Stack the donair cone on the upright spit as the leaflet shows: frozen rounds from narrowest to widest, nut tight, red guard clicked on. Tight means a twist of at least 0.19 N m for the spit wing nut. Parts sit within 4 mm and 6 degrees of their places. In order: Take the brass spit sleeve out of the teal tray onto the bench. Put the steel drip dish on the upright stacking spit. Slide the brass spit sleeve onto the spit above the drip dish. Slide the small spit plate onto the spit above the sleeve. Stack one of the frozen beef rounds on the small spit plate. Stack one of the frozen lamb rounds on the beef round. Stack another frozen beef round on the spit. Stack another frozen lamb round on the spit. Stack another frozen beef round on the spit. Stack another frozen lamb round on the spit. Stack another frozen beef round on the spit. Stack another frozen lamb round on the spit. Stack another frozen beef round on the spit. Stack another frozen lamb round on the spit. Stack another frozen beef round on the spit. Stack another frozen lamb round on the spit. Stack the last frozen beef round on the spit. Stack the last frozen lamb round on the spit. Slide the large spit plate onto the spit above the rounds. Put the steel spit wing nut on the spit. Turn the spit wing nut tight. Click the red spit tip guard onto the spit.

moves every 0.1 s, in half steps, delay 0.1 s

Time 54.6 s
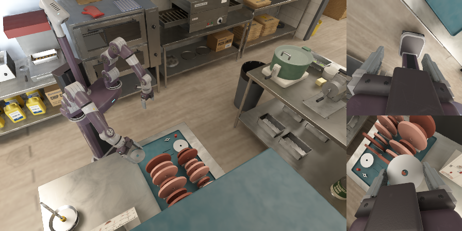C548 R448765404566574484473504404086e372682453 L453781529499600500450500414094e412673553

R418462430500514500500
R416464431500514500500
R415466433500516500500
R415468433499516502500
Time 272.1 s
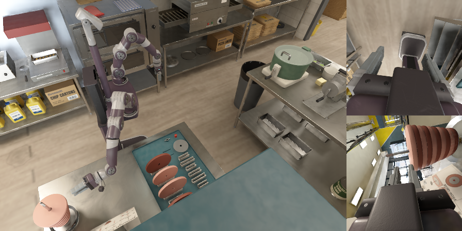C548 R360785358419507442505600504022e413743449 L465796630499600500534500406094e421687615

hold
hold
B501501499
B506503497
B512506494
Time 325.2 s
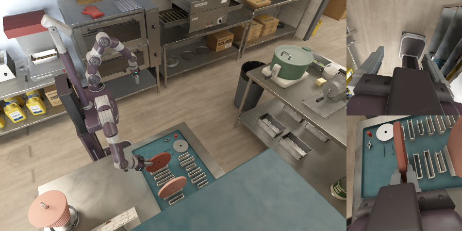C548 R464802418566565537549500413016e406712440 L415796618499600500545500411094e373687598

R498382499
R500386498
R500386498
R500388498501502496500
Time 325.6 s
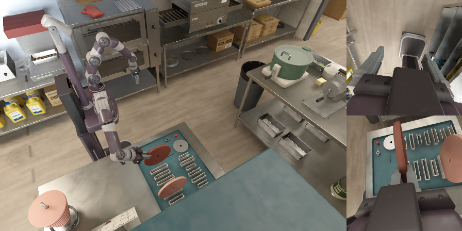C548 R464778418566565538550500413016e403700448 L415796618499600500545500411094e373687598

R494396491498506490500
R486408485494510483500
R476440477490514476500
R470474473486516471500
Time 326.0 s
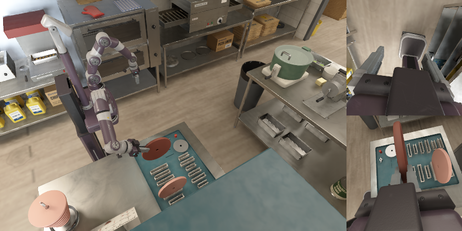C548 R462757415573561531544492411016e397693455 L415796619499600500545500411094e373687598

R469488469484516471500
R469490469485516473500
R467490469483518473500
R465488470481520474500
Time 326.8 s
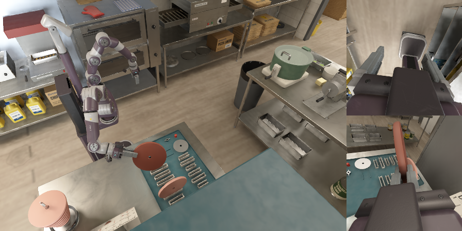C548 R449754401594533495510458410016e387693457 L415796619499600500545500411094e373687598

R461490471479522483500
R461490471477522483500
R460488471475522484500
R458488472476524486500
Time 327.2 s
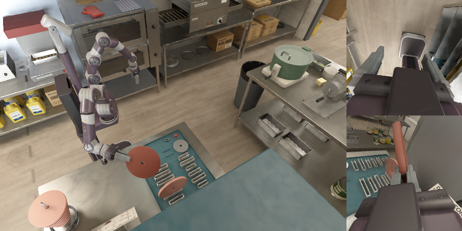C548 R440753394595518474488443419016e383694457 L415796618499600500545500411094e373687598

R456490472476526488500
R456490472477526489500
R456490472477526491500
R456490472476526494500
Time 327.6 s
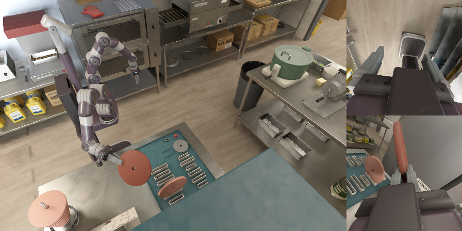C548 R429751386587502451466430437016e380697457 L415796618499600500545500411094e373687598

R452490473476528496500
R450490474478528495500
R450490474479528497500
R448490474479530499500
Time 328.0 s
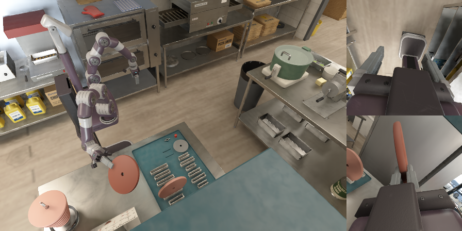C548 R419750379574491433453422459016e379700456 L415796618499600500545500411094e373687598

R448490474482530501500
R446490475482530503500
R444490475483532504500
R445490477483532506500
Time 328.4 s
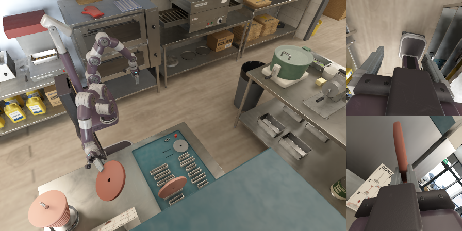C548 R407750373555483418448416482016e378702456 L415796618499600500545500411094e373687598

R445490479485530506500
R447490480489530507500
R452490483491528506500
R455490485491524506500
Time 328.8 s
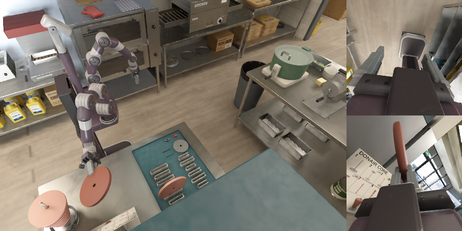C548 R396749368537480409451413499016e378702456 L415796618499600500545500411094e373687598

R450492484492526510500
R444492481495530512500
R440492482497532511500
R438492485499532513500
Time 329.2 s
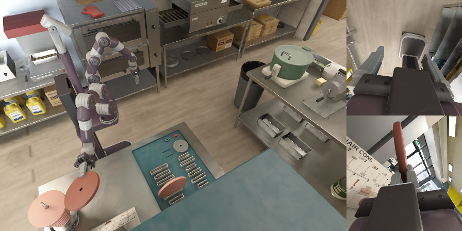C548 R382749363515480403461409513016e378702456 L415796618499600500545500411094e373687598

R441492486500532515500
R441490486502532514500
R441492486503530514500
R441492488506530515500
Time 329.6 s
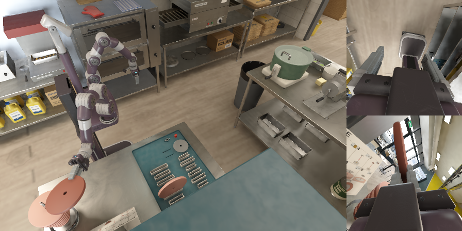C548 R370749360494484401473405517016e378702456 L415796618499600500545500411094e373687598

R439492489508530514500
R442492490510528514500
R442494492512528513500
R443492494512528515500
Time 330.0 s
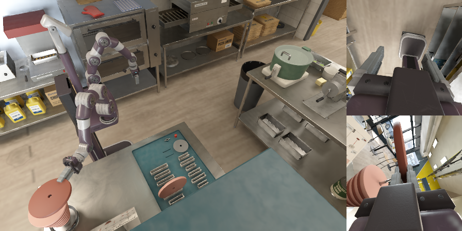C548 R355749357469493405488401511016e378700455 L415796618499600500545500411094e374687598

R443494494512526515500
R447502495512524513500
R466520496506516509500
R487538499499506504500
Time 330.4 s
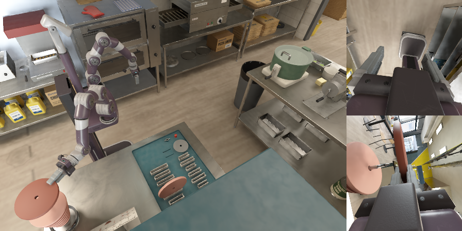C548 R343751356451501413498400499016e377701452 L415796618499600500545500411094e374687598

R500528502497500503500
R503506503
R501494504
hold
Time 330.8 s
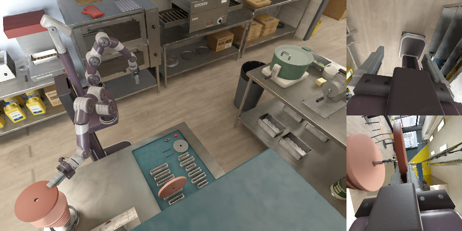C548 R342757355450501413499400499016e377704450 L415796618499600500545500411094e373687598

hold
hold
R502494501
R502492501
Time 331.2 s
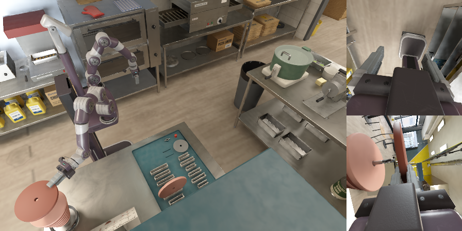C548 R342757355450501413499400499016e377704449 L415796618499600500545500411094e373687598

hold
hold
hold
R499510502495500503500
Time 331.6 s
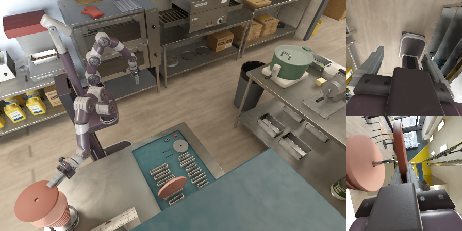C548 R343756355450501413499400499016e377704450 L415796618499600500545500411094e373687598

R499526504
R499534504494500501500
R499532502
R499536504
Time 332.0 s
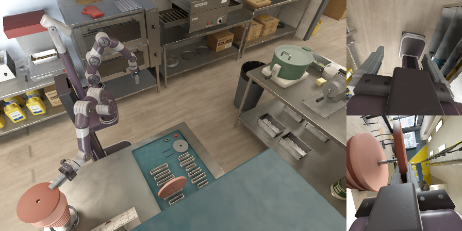C548 R342763355450499413500400501016e377708446 L415796618499600500545500411094e373687598

R499534504
R501536504500500500500
R501538504504500499500
R501536504503500497500
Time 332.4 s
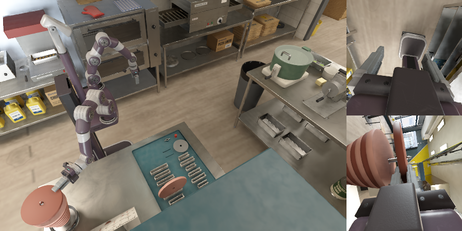C548 R342773355450501413499400499016e376714442 L415796618499600500545500411094e373687598

R499532504501500498500
R499518504
hold
hold
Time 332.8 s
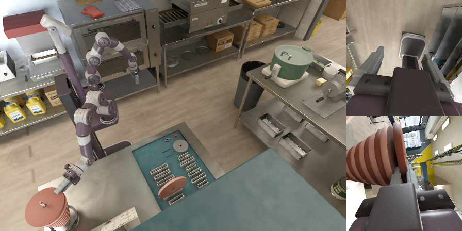C548 R342778355450504413497400497016e376717440 L415796618499600500545500411094e373687598

hold
hold
R501494504499500502510
R501494504499500502506
R503498505
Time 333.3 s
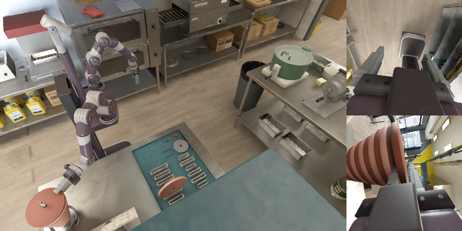C548 R342778355450504413498400496026e376717440 L415796618499600500545500411094e373687598

R512498522
R523496540
R530488552
R531480558
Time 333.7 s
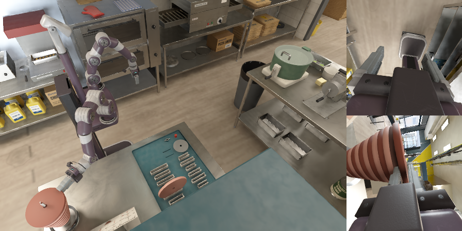C548 R345778360450503413498400497022e377716442 L415796618499600500545500411094e373687598

R528474553
R523476540
R512486522
hold
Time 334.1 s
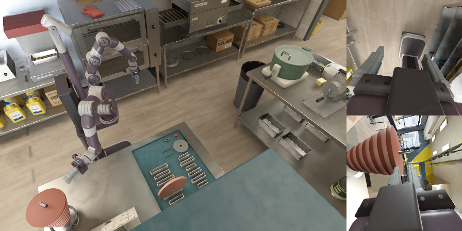C548 R351773371450503413499400497022e381709449 L415796619499600500545500411094e374687598

R499500502
hold
hold
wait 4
B502500500
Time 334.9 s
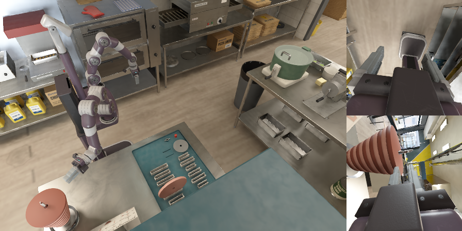C548 R351773371450503413499400497022e381709449 L415796618499600500545500411094e374687598

B507502498
B514504496
B522506494
B530508492
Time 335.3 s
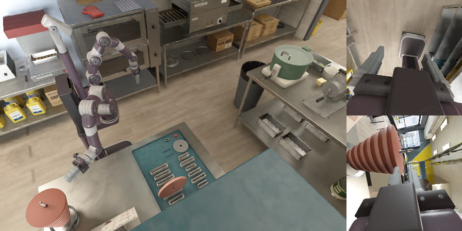C548 R353773373449504414498400497022e385709452 L418795620499600500545500410094e379687602

B537510490
B543511488
B549512487
B554514485
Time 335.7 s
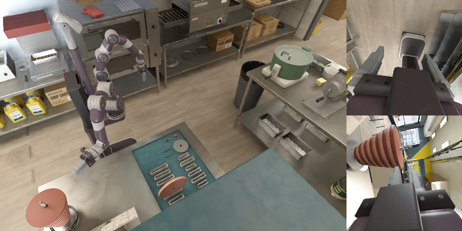C548 R360773383447503415498400497022e393709460 L432796629499600500542500409094e391687610

B559515484
B562516483
B565516482
B567517482
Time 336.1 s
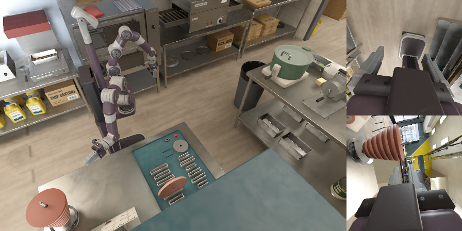C548 R374773402442503418498400497022e414709479 L460796643499600500537500407094e421687629

B569517482
B569517481
B568517481
B566517482
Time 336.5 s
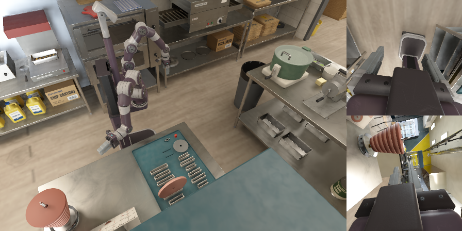C548 R389773419438503421498400497022e429709492 L486796655499600500532500405094e443687641

B563516483
B560515484
B556514485
B551513486
